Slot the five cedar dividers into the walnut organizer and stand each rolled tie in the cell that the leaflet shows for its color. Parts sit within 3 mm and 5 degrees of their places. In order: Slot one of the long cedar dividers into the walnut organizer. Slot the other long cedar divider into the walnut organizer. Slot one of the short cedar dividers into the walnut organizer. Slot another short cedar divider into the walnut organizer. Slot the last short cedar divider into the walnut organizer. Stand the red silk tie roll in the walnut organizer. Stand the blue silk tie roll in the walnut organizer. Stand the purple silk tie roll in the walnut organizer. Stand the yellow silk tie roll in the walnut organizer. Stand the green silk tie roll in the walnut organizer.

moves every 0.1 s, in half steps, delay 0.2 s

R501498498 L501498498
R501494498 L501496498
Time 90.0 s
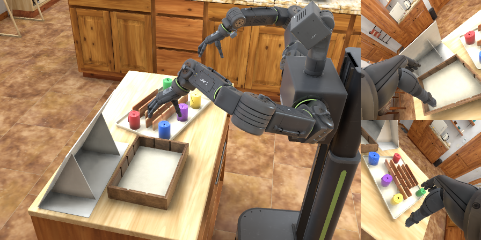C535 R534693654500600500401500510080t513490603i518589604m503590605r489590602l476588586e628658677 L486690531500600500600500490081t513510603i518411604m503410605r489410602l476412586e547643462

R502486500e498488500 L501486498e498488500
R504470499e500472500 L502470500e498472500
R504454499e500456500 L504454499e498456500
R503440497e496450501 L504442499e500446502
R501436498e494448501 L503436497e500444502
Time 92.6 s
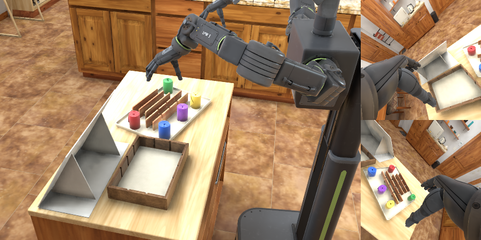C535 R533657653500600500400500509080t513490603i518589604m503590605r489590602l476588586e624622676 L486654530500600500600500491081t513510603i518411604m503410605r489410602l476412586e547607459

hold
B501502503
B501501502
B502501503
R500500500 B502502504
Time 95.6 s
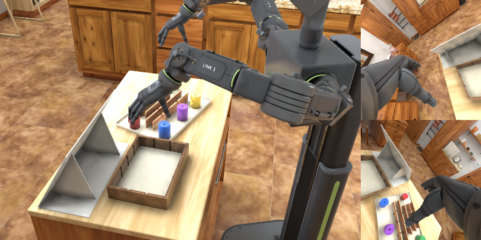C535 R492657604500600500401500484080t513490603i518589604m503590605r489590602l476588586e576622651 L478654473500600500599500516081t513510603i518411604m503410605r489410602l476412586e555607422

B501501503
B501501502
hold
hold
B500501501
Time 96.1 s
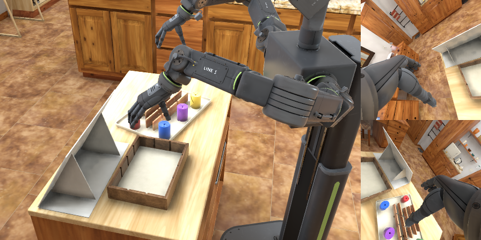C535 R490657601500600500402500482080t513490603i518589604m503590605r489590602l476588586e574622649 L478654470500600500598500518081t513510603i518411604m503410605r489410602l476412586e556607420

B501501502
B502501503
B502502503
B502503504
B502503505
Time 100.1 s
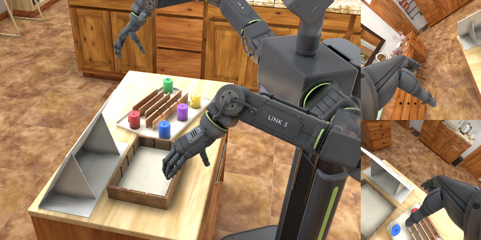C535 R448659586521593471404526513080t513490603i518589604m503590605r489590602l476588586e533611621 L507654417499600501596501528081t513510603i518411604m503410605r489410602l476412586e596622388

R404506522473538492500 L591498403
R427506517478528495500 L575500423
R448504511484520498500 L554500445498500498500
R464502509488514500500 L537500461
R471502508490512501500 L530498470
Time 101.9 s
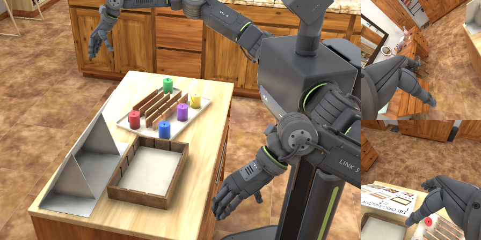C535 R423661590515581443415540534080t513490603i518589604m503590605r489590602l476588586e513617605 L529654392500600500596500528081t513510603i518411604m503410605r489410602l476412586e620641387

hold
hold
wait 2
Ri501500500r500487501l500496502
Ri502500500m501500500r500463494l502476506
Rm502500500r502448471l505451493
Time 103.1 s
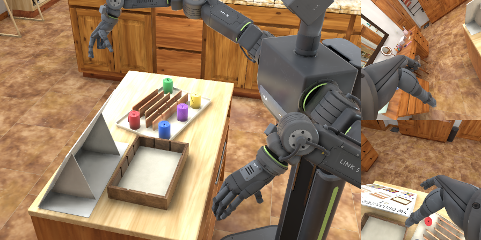C535 R424661591515581443415540535080t513490603i520589604m505590605r491534560l482532557e513617606 L529654392500600500596500528081t513510603i518411604m503410605r489410602l476412586e620641387

R515510508502496502500t500507501i500490501m500493500
R530528518506490503500t500512501i500486501m500488500
R552554533514482504500t500515501i500488500m500488500r500500499
R572574548520476505500t500513500i500489500m500488500
R589592558524474505500t500512500i500489500m500488500
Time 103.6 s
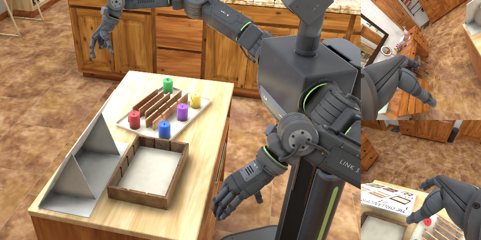C535 R426664592516582446413538533067t513499604i520576606m505580605r492534556l482533550e517617610 L529654392500600500596500527081t513510603i518411604m503410605r489410602l476412586e620641387

R599602563523474507500t500513500i500489500m500488500
R605608564525478509500t500513500i500488500m500488500
R607610564525482511500t500511500m500488500
R602604556523488511500t500508500i500494500m500495500
R591598544521492511500t500503500i500496500m500495500e604706554
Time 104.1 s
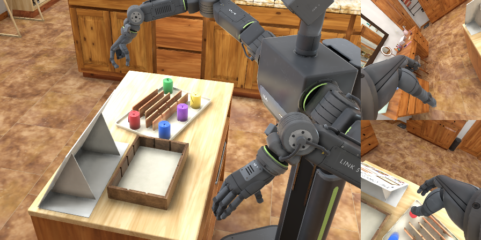C535 R445684606518591464407528523029t513519605i520559606m505561605r492534556l482533550e535627629 L529654392500600500596500527081t513510603i518411604m503410605r489410602l476412586e620641387

R584594539521498511500t500501499i500498499m500498499e600720523
R590600552523506511500t501508497i500494498m500494498r500500498l501500499e609690500
R600604568525516511500t500499500i500499500m500499500r500500499l501500500e623648488
R609608573527524512500t500505499i500497500m500498500l500500499
R611608573527530510500t501510497i499495498m500495498r500500498l500500498
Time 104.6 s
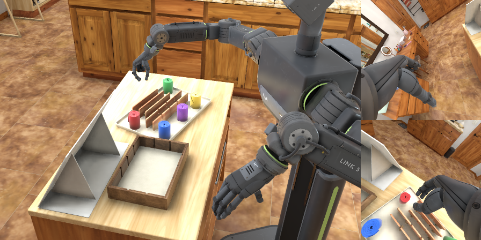C535 R463706616511597479404516523013t513527603i520551604m505553604r492534555l482533550e558666635 L529654392500600500596500528081t513510603i518411604m503410605r489410602l476412586e619641387

R604608568527534508500t500497501i500502501m500500501r500500499l500500499
R591604560523534507500t499495502i501504501m500502501r500500501l500500501
R571598546520528505500
R550586533514520502500
R530568520508512499500
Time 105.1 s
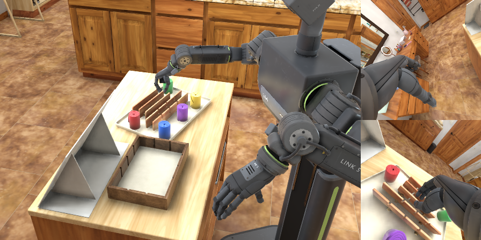C535 R483728630500600495411503545014t513526604i520553605m505553605r492533555l482533549e581683628 L530654392500600500596500528081t513510603i518411604m503410605r489410602l476412586e619641387

R517548510
R507526505502504500500
hold
hold
hold
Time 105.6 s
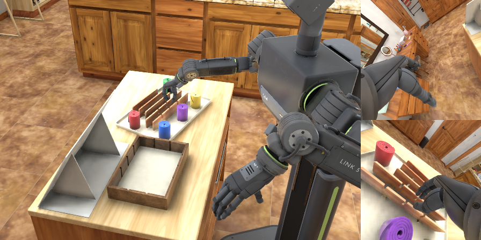C535 R488740633500600500414500551016t512525605i520553605m505554605r492534555l482533550e583687625 L529654392500600500596500527081t513510603i518411604m503410605r489410602l476412586e619641387

hold
hold
hold
R500500502
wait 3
Rt500496500i497494500m498493500
hold
Ri498494500
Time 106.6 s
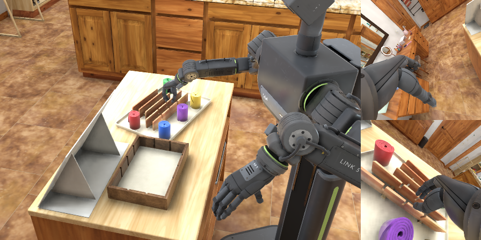C535 R488740634500600500414500552016t512525605i520553605m505553605r492534555l482533550e583687625 L529654392500600500596500528081t513510603i518411604m503410605r489410602l476412586e619641387

Ri500496500
hold
hold
hold
hold
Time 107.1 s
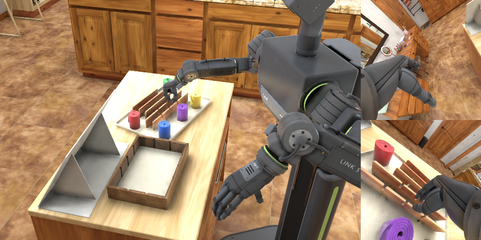C535 R488740634500600500414500552012t512521605i518545606m503547605r492534555l482533550e583687625 L529654392500600500596500528081t513510603i518411604m503410605r489410602l476412586e619641387

hold
R502516500
R504532501
R504544501e497510494
R504546499
R506538499
R506528497
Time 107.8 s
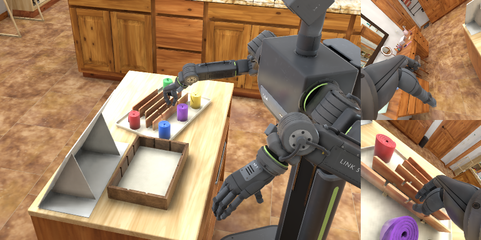C535 R488746634500600500414500552012t512521605i518545606m503547605r492534555l482533550e583689623 L530654392500600500596500528081t513510603i518411604m503410605r489410602l476412586e619641387

hold
R504508499
R502502500
hold
hold
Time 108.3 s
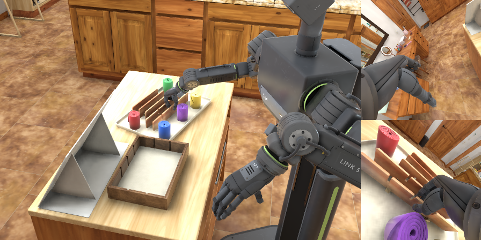C535 R489750633500600500414500552012t512521605i518545606m503547605r492534555l482533550e583690622 L530654392500600500596500528081t513510603i518411604m503410605r489410602l476412586e619641387

Rt501512500
hold
hold
Rt500506499
Rt500507498i499499499
Rt500509498i499498499
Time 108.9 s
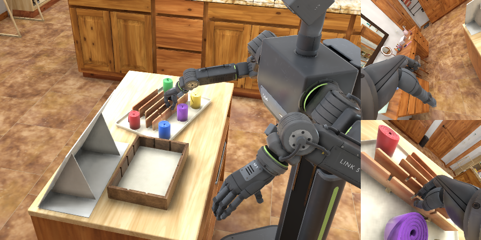C535 R489750633500600500414500552004t513530605i518546606m503547605r492534555l482533550e583690622 L530654392500600500596500528081t513510603i518411604m503410605r489410602l476412586e619641387

Rt500510497i499497498
Rt500510497i499495498m501498500
Ri500493497m501496499
Rt500509496i500491497m501495498
hold
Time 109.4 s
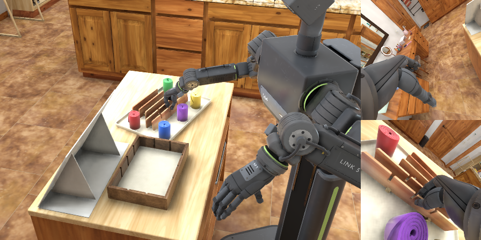C535 R489750633500600500414500552002t512533605i517548605m504548606r492534555l482533550e583690622 L530654392500600500596500528081t513510603i518411604m503410605r489410602l476412586e619641387

hold
R504496501
R504490499
R504472499
R504450499
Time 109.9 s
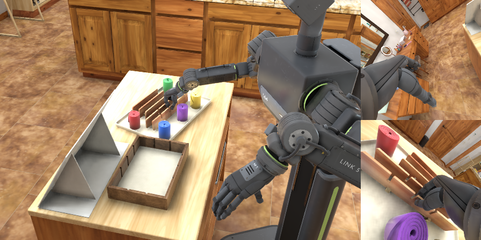C535 R489750633500600500414500552002t512532604i517546605m504547606r492534555l482533550e583690622 L529654392500600500596500528081t513510603i518411604m503410605r489410602l476412586e619641387

R502422500
R502402498500498498500
R501392494500488500500
R500396486502478502500
R499426476503462506500e517456522
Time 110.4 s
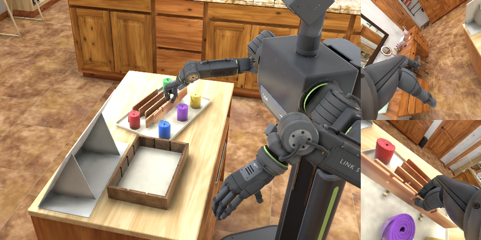C535 R490736633500600500414500551002t512532604i517546605m504547606r492534555l482533550e585685626 L529654392500600500596500528081t513510603i518411604m503410605r489410602l476412586e619641387

R500460466503450508500e520464517
R499484460503440510500e520482505
R499494460501438510500e518492500
R499498460501438510500e515502496
R499500460500436512500e508498499
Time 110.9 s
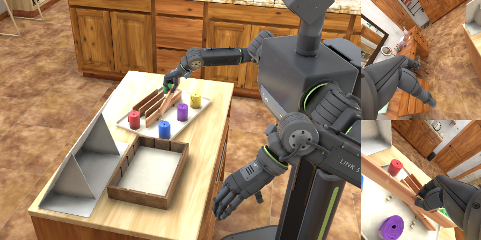C535 R489725627495600501403495522002t512532604i517546605m504547606r492534555l482533550e589679629 L530654392500600500596500528081t513510603i518411604m503410605r489410602l476412586e619641387

R500500458498436512500e503504496
R498500457496436512500e494502499
R498500455497436510500
R498500455495436509500
R498498455495436509500
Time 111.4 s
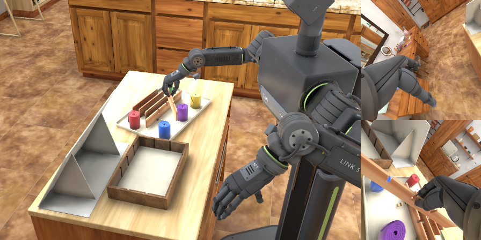C535 R488725618488599497404487476002t512532604i517546605m504547606r492534555l482533550e589679629 L530654392500600500596500528081t513510603i518411604m503410605r489410602l476412586e619641387

R496498455495436509500
R496498455493436507500
R496500453493436507500
R496500453493436505500
R496498451493436505500
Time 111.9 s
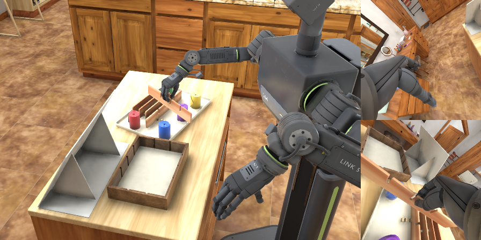C535 R487725608485598487426481436002t512532604i517546605m504547606r492534555l482533550e582678630 L530654392500600500596500528081t513510603i518411604m503410605r489410602l476412586e619641387

R495498449494436503500e430492507
R495498449494436503500e422482510
R495498447494436501500
R495498447494436501500e415474505
R495498445496436501500e409464502
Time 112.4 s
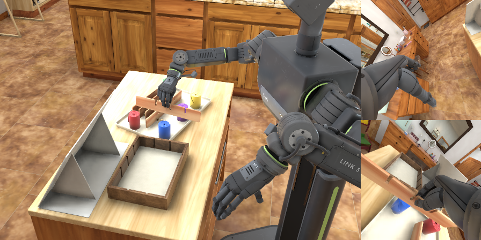C535 R486725597491597477463476410002t512532604i517546605m504547606r492534555l482533550e567677631 L529654392500600500596500528081t513510603i518411604m503410605r489410602l476412586e619641387

R495498445496436501500e405462498
R495496443498436502500e407474486
R495496443498438500500e411492474
R496496441498442500500e411482472
R495496443500446500500e409466472
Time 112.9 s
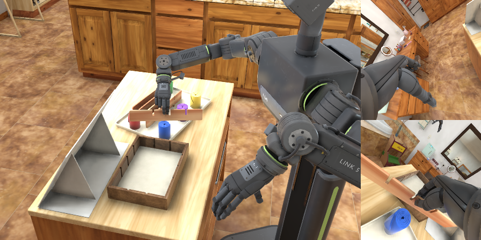C535 R485725584502596473508473404002t512532604i517546605m504547606r492534555l482533550e548672630 L529654392500600500596500528081t513510603i518411604m503410605r489410602l476412586e619641387

R495498445500448500500e409446472
R497498447502450502500e404442465
R497498445502450502500e405436457
R496496437504446503500e403434443
R493496429507442505500e395430424
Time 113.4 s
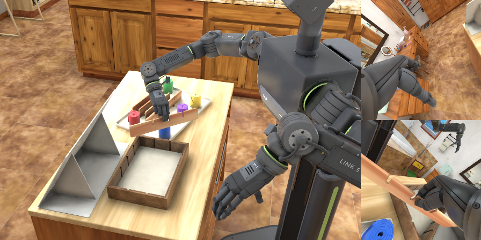C535 R484725572513596475545472415002t512532604i517546605m504547606r492534555l482533550e528663623 L529654392500600500596500528081t513510603i518411604m503410605r489410602l476412586e620641387

R492496420509440507500e395434408
R491496416511438511500e403440396
R492494408512438514500e417456392
R495494399514440518500e431468392
R496498391513444524500e442476391
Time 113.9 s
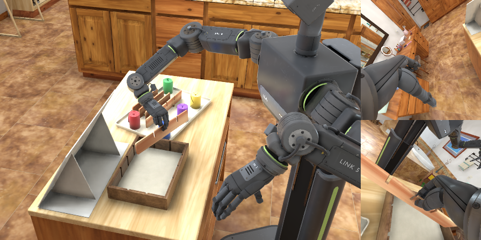C535 R483725555517598486577478440002t512532604i517546605m504547606r492534555l482533550e508650605 L529654392500600500596500528081t513510603i518411604m503410605r489410602l476412586e620641387

R496502389512450528500e452478393
R497514399510458528500e463486400
R499528417507468523500
R501534446504480517500
R502534472501488510500
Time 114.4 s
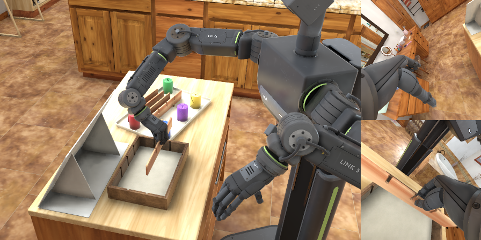C535 R481726534503600500596497472002t512532604i517546605m504547606r492534555l482533550e498647583 L529654392500600500596500528081t513510603i518411604m503410605r489410602l476412586e620641387

R501524490
hold
R502504500
hold
hold
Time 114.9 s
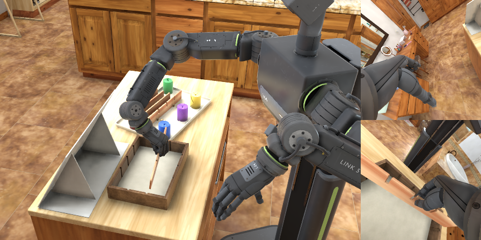C535 R480732528497600501598503479002t512532604i517546605m504547606r492534555l482533550e497649579 L529654392500600500596500528081t513510603i518411604m503410605r489410602l476412586e620641387

hold
R500506502497508494500
R500514502496514485500
R500520502494518481500
R498520502494518483500
R500514502496512487500
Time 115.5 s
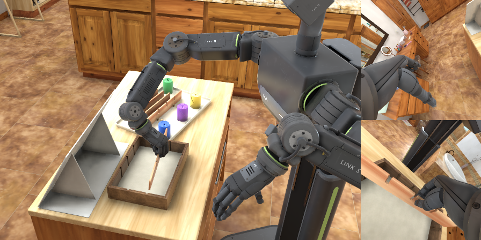C535 R480733528502600499597498475002t512532604i517546605m504547606r492534555l482533550e498653578 L530654392500600500596500528081t513510603i518411604m503410605r489410602l476412586e620641387

hold
R502502502
hold
hold
hold
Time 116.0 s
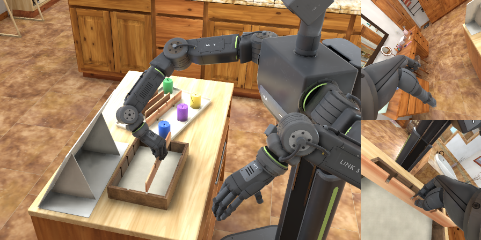C535 R480736528509600497594491469002t512532604i517546605m504547606r492534555l482533550e498656578 L530654392500600500596500528081t513510603i518411604m503410605r489410602l476412586e620641387

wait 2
R501500504
R501506504500502500500
R501516504
R502520502
R502518502
hold
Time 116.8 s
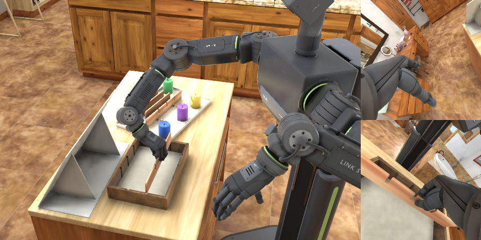C535 R480738528509600497594491468002t512532604i517546605m504547606r492534555l482533550e498657577 L530654392500600500596500528081t513510603i518411604m503410605r489410602l476412586e620641387

R502506502
hold
hold
hold
hold
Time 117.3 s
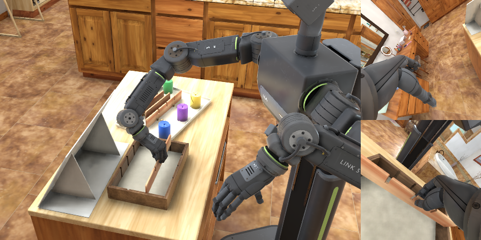C535 R480740528509600497594491468002t512532604i517546605m504547606r492534555l482533550e498658577 L530654392500600500596500528081t513510603i518411604m503410605r489410602l476412586e620641387

R502500500
R502512500
R502528502e500516482
R502540502
R502542502
R502536500
R502526502
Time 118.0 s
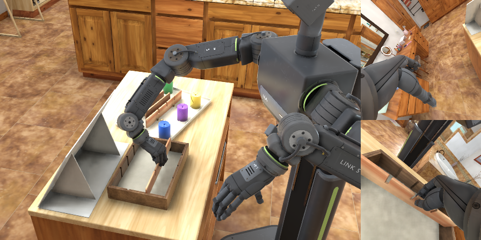C535 R480745528509600497594490468002t512532604i517546605m504547606r492534555l482533550e499662574 L529654392500600500596500528081t513510603i518411604m503410605r489410602l476412586e620641387

R502516502
hold
hold
hold
Rt499501500i501500500m499500500
R502498502t500501500i501500500
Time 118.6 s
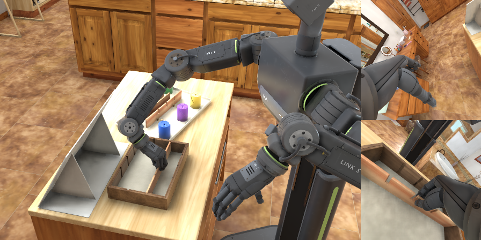C535 R480749528509600497594491468002t512532604i518546605m504547606r492534555l482533550e499665572 L530654392500600500596500528081t513510603i518411604m503410605r489410602l476412586e620641387

R502484502t500499500i499500500m500501500
R502466502i499501500
R502442502t500499500i499502500m501502500
R502426502t500498500i500503500m500503500e492450527
R502424502t500495500i500505500m500505500e493448523
R502432502t501496500i501504500
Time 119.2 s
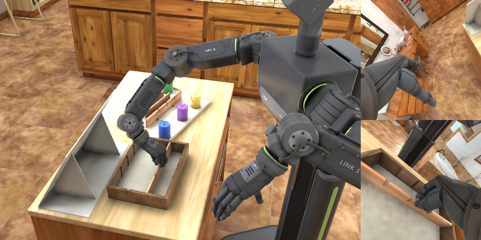C535 R480741528508600497594491468007t511530605i517549605m504550606r492534555l482533550e498659576 L529654392500600500596500528081t513510603i518411604m503410605r489410602l476412586e620641387

R502448502t501497500i502503500m501502500
R502464502i502502500
R502480502
hold
R502496502i501500500
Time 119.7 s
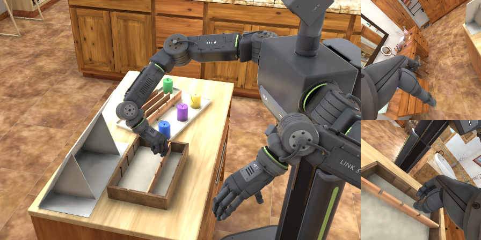C535 R480731528508600497594491468015t512525605i519553605m505553606r492534555l482533550e498652580 L530654392500600500596500528081t513510603i518411604m503410605r489410602l476412586e620641387

hold
hold
B500499496
B499496484
B497491467
B495487452
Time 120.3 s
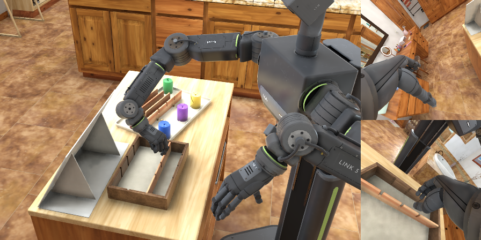C535 R481730531509600497594491466015t512525605i520553605m505553606r492534555l482533550e499652583 L527654394500600500597500526081t513510603i518411604m503410605r489410602l476412586e617641388

B493485442
B493483436
B493483434
B494484438
B495486448
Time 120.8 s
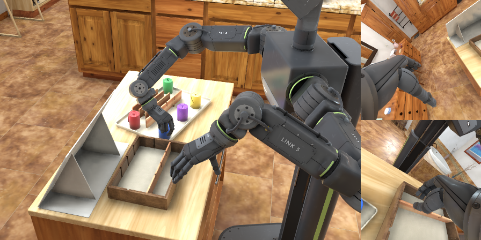C535 R488731567508600495584491446015t512525605i520553605m505553606r492534555l482533550e517652613 L503654423500600500600500504081t513510603i518411604m503410605r489410602l476412586e590641397

B496490462
B497494478
hold
hold
hold
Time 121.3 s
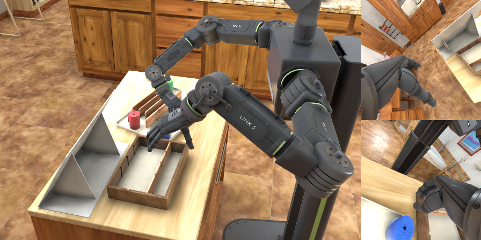C535 R496731586507600494576491436015t512525605i520553605m505553606r492534555l482533550e530652628 L493653442500600500600500491081t513510603i518411604m503410605r489410602l476412586e576641404

hold
hold
hold
hold
hold
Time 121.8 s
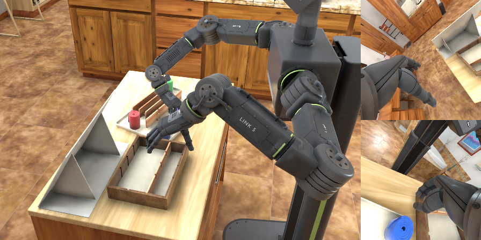C535 R495731585507600494577491436015t512525605i520553605m505553606r492534555l482533550e530652627 L493654441500600500600500492081t513510603i518411604m503410605r489410602l476412586e576641404

R510498506500510500500
R517500512500520500500
R527500520500534502500
R535500527500546502500
R538498532500556502500e562484572
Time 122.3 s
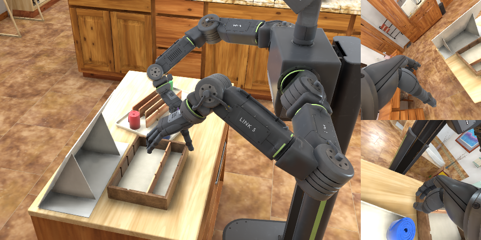C535 R497731587506600494570491429015t512525605i520553605m505553606r492534555l482533550e533652632 L493654441500600500600500492081t513510603i518411604m503410605r489410602l476412586e576641404

R539500536500562500500e575492575
R537500536500564500500e581498571
R533500537500564500500
R530500538502564500500
R527500537502566500500
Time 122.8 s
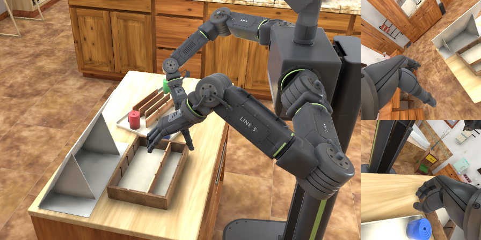C535 R505731594502600493534493406015t512525605i520553605m505553606r492534555l482533550e548650647 L493654441500600500600500492081t513510603i518411604m503410605r489410602l476412586e576641404

R523500538502566500500
R519500539500564500500
R515498538500564502500
R513500538500564502500
R509500537502564500500
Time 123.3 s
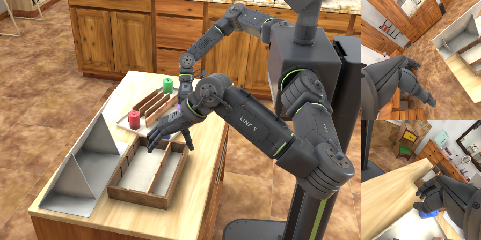C535 R509731602499600494487494401015t512525605i520553605m505553606r492534555l482533550e564648656 L493654441500600500600500492081t513510603i518411604m503410605r489410602l476412586e576641404

R505500538502564500500
R499500537502564500500
R495500538502564500500e546500512
R491498539502564500500e539504509
R489500540500564500500
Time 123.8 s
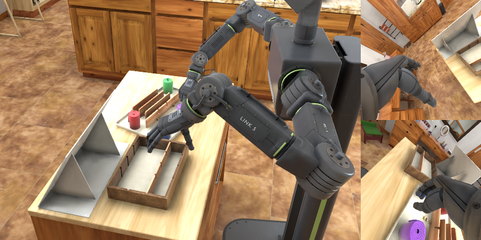C535 R509731610498600497443496418015t512525605i520553605m505553606r492534555l482533550e576647660 L493654441500600500600500492081t513510603i518411604m503410605r489410602l476412586e576641404

R482498539500566500500
R478498538500566500500
R472498539500566500500
R468498540502566500500
R463498542502566500500
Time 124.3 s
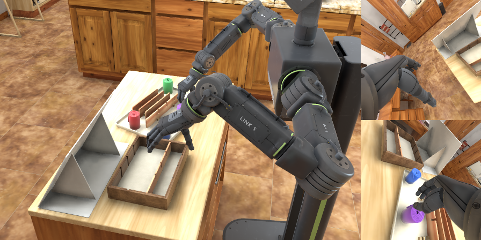C535 R505732618498600498412497452015t512525605i520553605m505553606r492534555l482533550e581648661 L493654441500600500600500492081t513510603i518411604m503410605r489410602l476412586e576641404

R459500543502566500500
R453500544500566500500
R449500545502566500500
R445500544502566500500
R443500544502566500500
